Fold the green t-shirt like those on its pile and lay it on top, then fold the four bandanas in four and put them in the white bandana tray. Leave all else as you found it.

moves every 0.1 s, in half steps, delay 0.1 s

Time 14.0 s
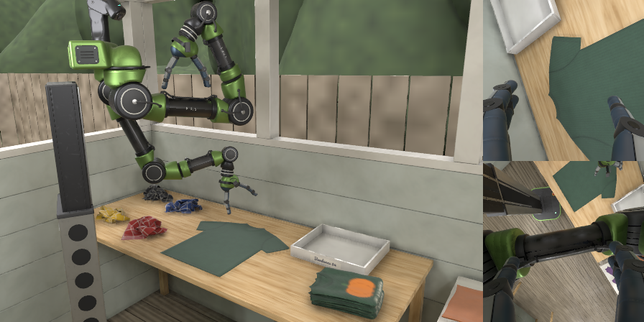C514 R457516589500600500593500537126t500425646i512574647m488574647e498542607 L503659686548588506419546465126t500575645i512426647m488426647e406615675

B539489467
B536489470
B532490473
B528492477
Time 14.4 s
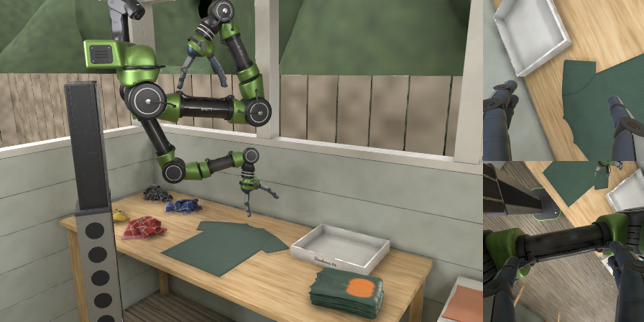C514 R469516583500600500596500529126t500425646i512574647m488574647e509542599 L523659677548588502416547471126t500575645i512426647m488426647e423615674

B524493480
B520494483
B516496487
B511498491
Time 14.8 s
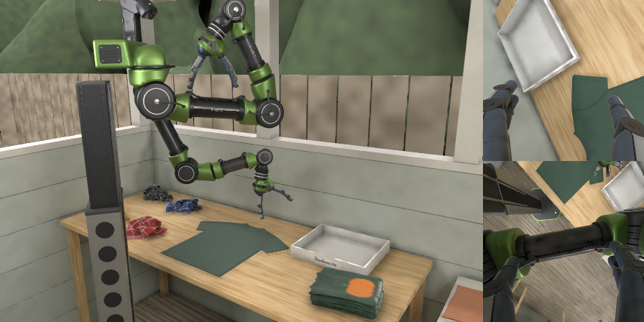C514 R477516579500600500597500524126t500425646i512574647m488574647e519542592 L536659669548588500415547476126t500575645i512426647m488426647e438615672

B507498494
hold
hold
hold
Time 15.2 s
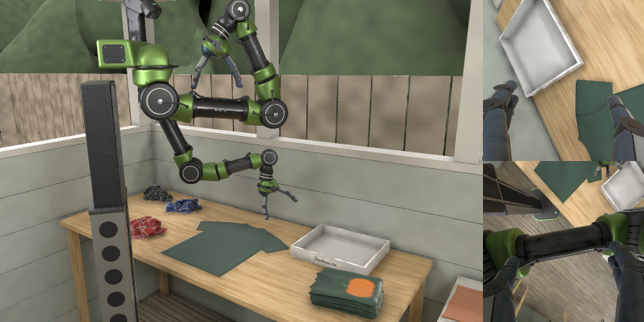C514 R480516578500600500597500523126t500425646i512574647m488574647e522542590 L540659667548588499414546477126t500575645i512426647m488426647e442615671

hold
hold
hold
hold
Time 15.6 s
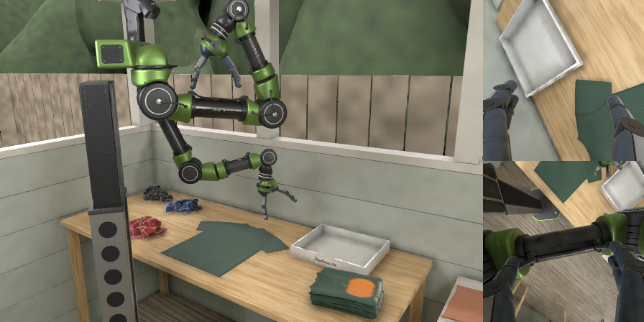C514 R479516578500600500597500523126t500425646i512574647m488574647e522542590 L539659667548588499414547477126t500575645i512426647m488426647e442614671

hold
hold
L491506520499492502500t500494500i500506500m500506500
L488510544497484501500t500488500i500512500m500512500
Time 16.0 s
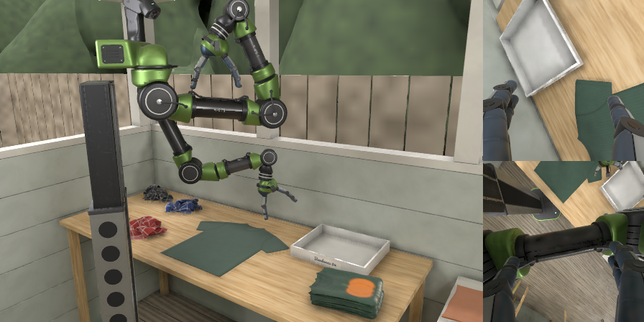C514 R479516578500600500597500523126t500425646i512574647m488574647e522542590 L539659667548588499415547477126t500575645i512426647m488426647e442614671

L483514561496476503500t500488500i500512500m500512500
L481516569496472503500t500489500i500511500m500511500
L476516571496470503500t500489500i500511500m500511500
L473518572496468503500t500489500i500511500m500511500
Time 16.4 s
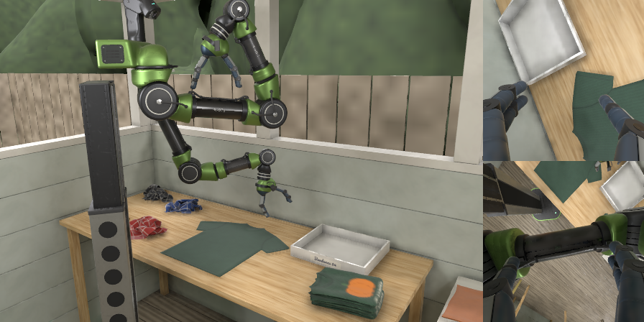C514 R479516578500600500597500523126t500425646i512574647m488574647e522542590 L537660676547588503417545466103t500560646i512441647m488441647e441615673

L471518575496468503500t500489500i500511500m500511500
L470518577496466503500t500489500i500511500m500511500
L465518579495466504500t500489500i500511500m500511500
L462520580494464503500t500489500i500511500m500511500
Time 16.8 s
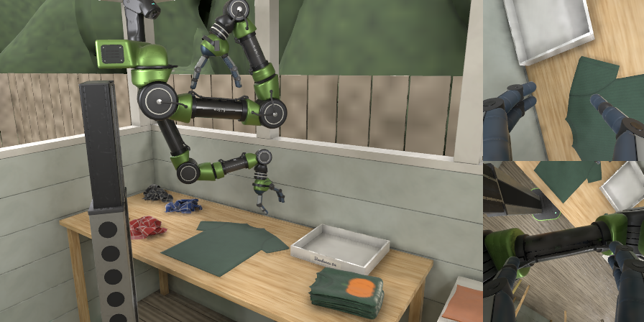C514 R479516578500600500597500523126t500425646i512574647m488574647e522542590 L533663688544589509424543451075t500547646i512454647m488454647e438616676

L457520581494462503500t500489500i500512500m500512500
L454520582494460503500t500498500i500502500m500502500
L449520584494458503500t500489498i500508499m500508499
L444522584493458505500t500498500i500501500m500501500
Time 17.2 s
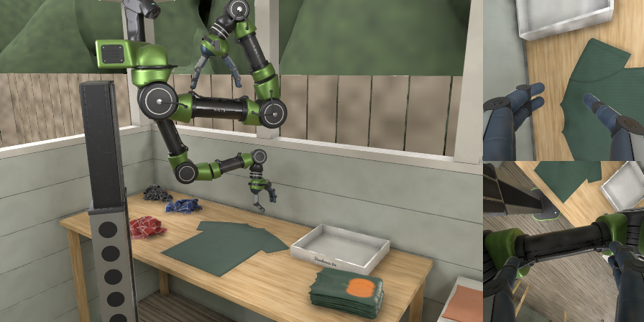C514 R479516578500600500597500523126t500425646i512574647m488574647e522542590 L526667702540591515436539434055t500536646i512464647m488464647e434617679

L438524583493456505500t500490498i500508499m500508499
L434524583493454505500t500500501i500502500m500502500
L429524582493452505500t500493499i500506499m500506499
L424524580493452505500t500502500i500499500m500499500
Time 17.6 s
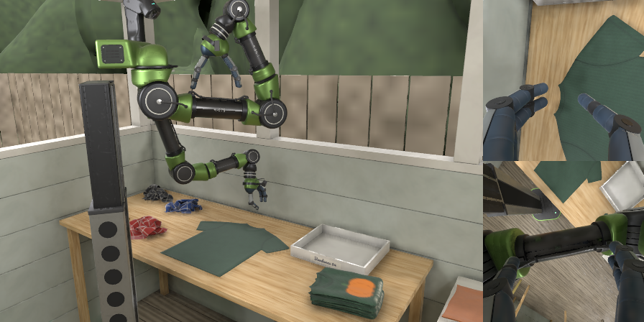C514 R479516578500600500597500523126t500425646i512574647m488574647e522542590 L516670715533592520453534419043t500530645i512470646m488470646e429618681

L421524576491450504500t500502500
L417524571491450504500
L414524568490448506500
L413524565490448506500
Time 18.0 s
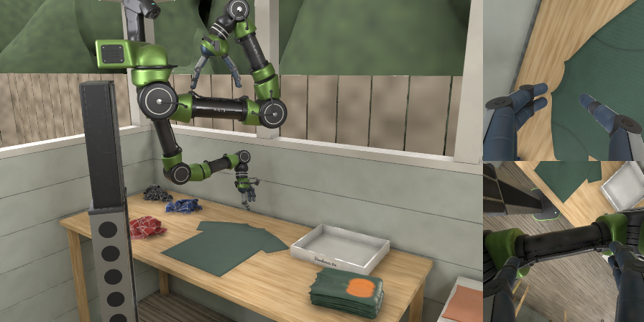C514 R479516578500600500597500523126t500425646i512574647m488574647e522542590 L506674726526594522473529408045t500531645i512469646m488469646e425619681

L414524561488448505500
L412524555488450505500
L411522548488450505500
L411520544488450505500
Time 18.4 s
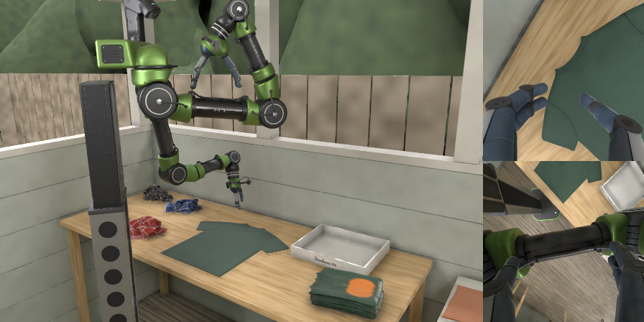C514 R479516578500600500597500523126t500425646i512574647m488574647e522542590 L492677735517596522498523403046t500532645i512469646m488469646e420619681

L412520537489452503500
L415518532489452503500
L418518527489454503500
L421518521487456502500
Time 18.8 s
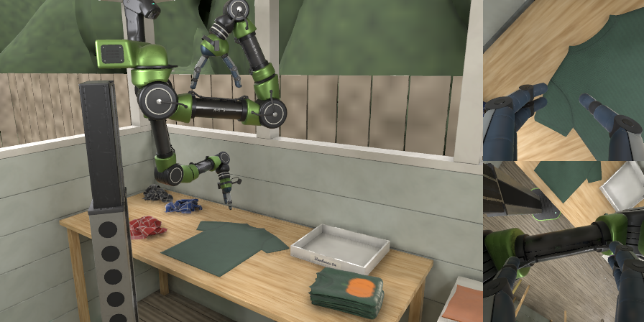C514 R479516578500600500597500523126t500425646i512574647m488574647e522542590 L479680741510598519523517404046t500532645i512469646m488469646e416620680

L424516519487458502500
L426516515487460502500
L431514511489460503500
L434514508489462503500
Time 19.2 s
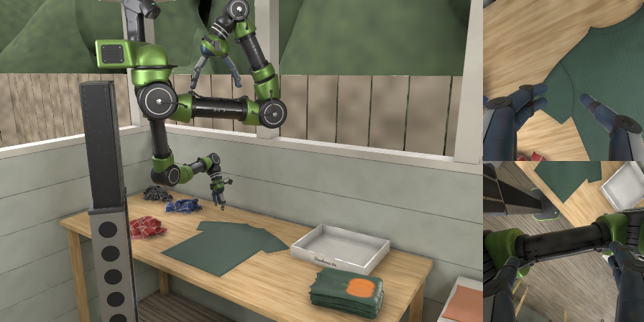C514 R479516578500600500597500523126t500425646i512574647m488574647e522542590 L466683744504599513546510412046t500532645i512469646m488469646e412621677

L441512505490464502500
L442512503490466502500
L445510500490468502500
L448510500490468502500
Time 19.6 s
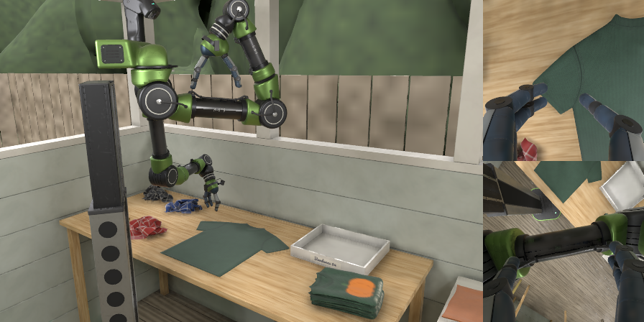C514 R479516578500600500597500523126t500425646i512574647m488574647e522542590 L457684744501600508562506422046t500532645i512469646m488469646e410621675

L453508500491470500500
L454508498491470500500
L456508497491472500500
L460508495491474500500
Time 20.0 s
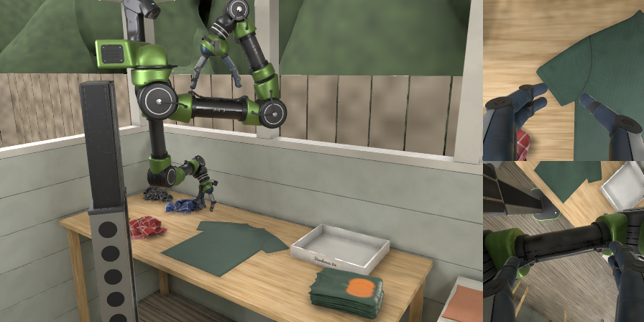C514 R479516578500600500597500523126t500425646i512574647m488574647e522542590 L450685744500600504572502431046t500532645i512469646m488469646e409621674

L471506496493482501500
hold
hold
L496502498500498500500
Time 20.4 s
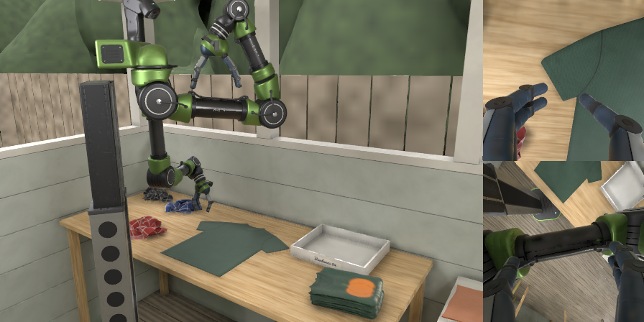C514 R479516578500600500597500523126t500425646i512574647m488574647e522542590 L446686744500600500579500438046t500532645i512469646m488469646e409621672

L498502499
hold
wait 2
R496502500498500504500
R494504499498498508500
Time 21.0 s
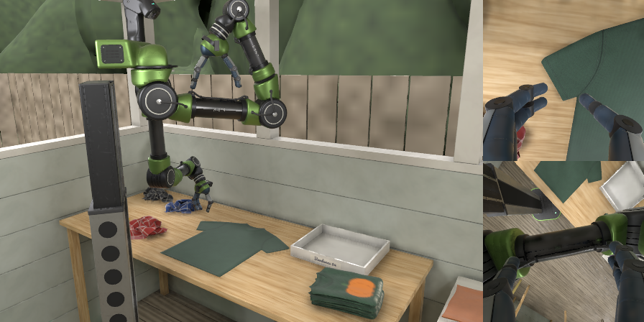C514 R479516578500600500597500523126t500425646i512574647m488574647e522542590 L446686744500600500579500439046t500532645i512469646m488469646e409621672

R489506499494498515500
R487508500493498521500
R482510500490498527500
R480508499488496532500
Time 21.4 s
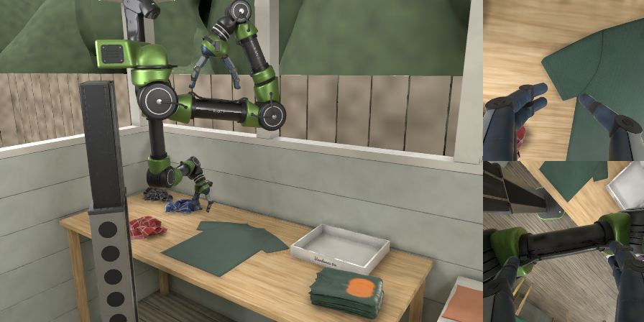C514 R478517578494600498597507523126t500425646i512574647m488574647e521545590 L446686744500600500579500439046t500532645i512469646m488469646e409621672

R478508499485496537500
R476506499482496543500
R473504499479496548500
R473498499474498554500
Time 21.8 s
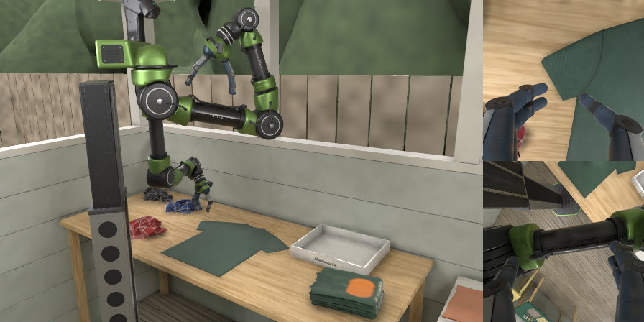C514 R474518577472595489593529524126t500425646i512574647m488574647e518556593 L446686744500600500579500439046t500532645i512469646m488469646e409621672

R471492498469498558500
R472486501464500564500
R473478504457502568500
R476466507448504572500
